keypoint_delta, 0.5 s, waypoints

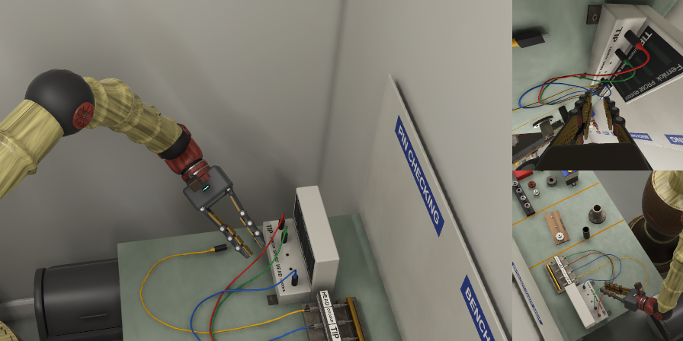R 22 1288 922, 62 44 -65, 77 -49 41, 24. Camera 1400, 2 75 66, 100 -3 0

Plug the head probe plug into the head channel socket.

R488447527434572540438567488
